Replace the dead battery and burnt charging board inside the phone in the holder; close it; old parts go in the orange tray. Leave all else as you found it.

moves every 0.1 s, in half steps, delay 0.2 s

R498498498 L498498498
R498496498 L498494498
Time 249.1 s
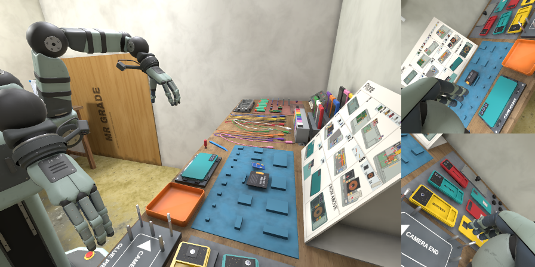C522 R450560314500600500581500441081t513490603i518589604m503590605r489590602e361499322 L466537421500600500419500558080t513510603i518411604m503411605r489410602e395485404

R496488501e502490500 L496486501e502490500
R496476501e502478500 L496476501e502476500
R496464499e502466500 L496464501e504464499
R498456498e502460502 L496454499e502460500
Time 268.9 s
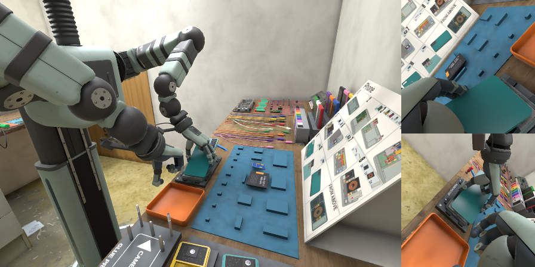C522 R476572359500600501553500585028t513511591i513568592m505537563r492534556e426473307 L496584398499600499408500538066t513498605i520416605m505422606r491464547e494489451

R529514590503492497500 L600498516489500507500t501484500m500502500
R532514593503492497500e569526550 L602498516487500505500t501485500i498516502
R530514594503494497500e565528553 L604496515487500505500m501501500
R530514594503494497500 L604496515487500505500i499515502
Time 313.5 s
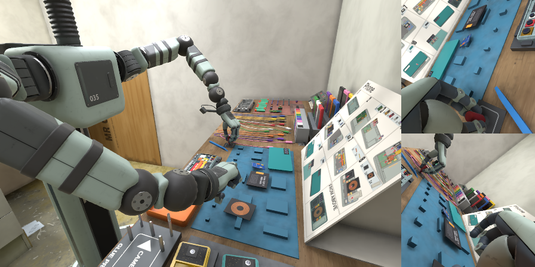C522 R513580355535587536559450564028t513511591i513568592m506537562r492534555e434506303 L527589447488599508433486573005t513472605i520454605m505454605r491464547e485489502

L506504490523500521500t502486495m500504498
L506504490523500521500t502485495
L505504493523500521500t502486495
L503504495515500513500
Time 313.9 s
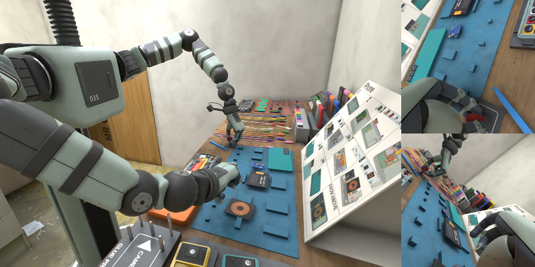C522 R513580355535587536559450564028t513511591i513568592m506537562r492534555e434506303 L528589445473593525437464569006t513473605i520455605m505454604r491464547e491486487

L500500498
L495494503498500498500
L495486505493500495500i498508497
L495480505488500491500
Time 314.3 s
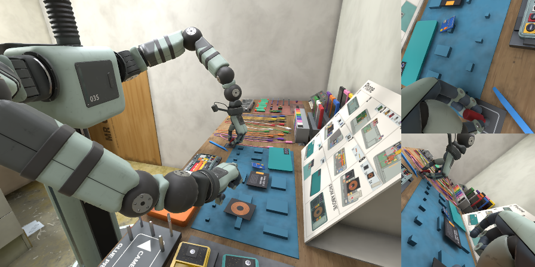C522 R513580355535587536559450563028t513511591i513568592m506537562r492534555e434506303 L528589445468590530440456567004t512470604i520453606m506454604r491464547e492486482

L493478506487500487500
L493486506490500490500
hold
hold
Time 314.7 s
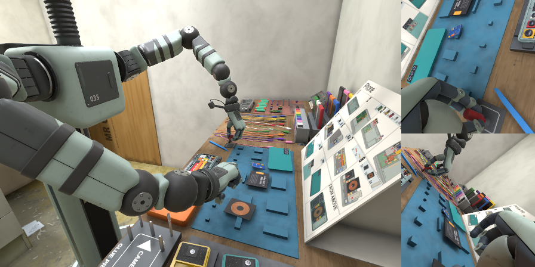C522 R513580355535587536559450564028t513511591i513568592m506537562r492534555e434506303 L528586445475594523437466570004t513470604i520453606m506454604r491464547e489484490

hold
hold
L495484497
L490472490500500498500
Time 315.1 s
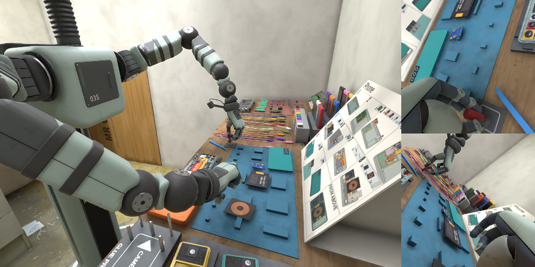C522 R513580355534587536559450563028t513511591i513568592m506537562r492534555e434506303 L528586445475594522437466570004t513470604i520453606m506454604r491464547e489484490

L474474467496498493500
L456486442491496490500e500496498
L444492425489496488500e504502491
L438496418487494487500
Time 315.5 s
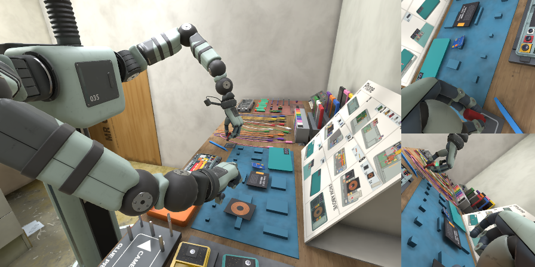C522 R513580355535587536559450564028t513511591i513568592m506537562r492534555e434506303 L523582438479596519435472570004t513470604i520453606m506454604r491464547e488481490

L437498414487494487500
L437498414487496487500
L437500414487496487500
L435500414487494487500
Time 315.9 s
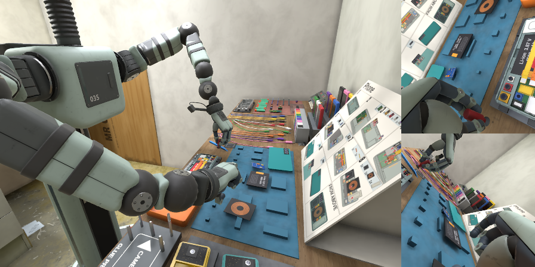C522 R513580355535587536559450564028t513511591i513568592m506537562r492534555e434506303 L511581420488599510430485570004t513470604i520453606m506454604r491464547e490481483

L436500416487494487500e517510412
L436500416487496487500e511508403
L439500420489496486500e505510394
L446498426489496488500
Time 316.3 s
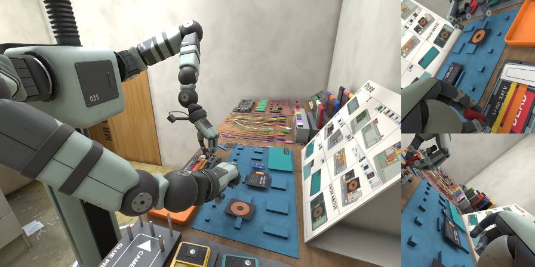C522 R513580355535587536559450563028t513511591i513568592m506537562r492534555e434506303 L498581402498600500427499568004t513470604i520453606m506454604r491464547e493481465

L456498442492496492500
L471500464494496493500
L486500485
L495498497
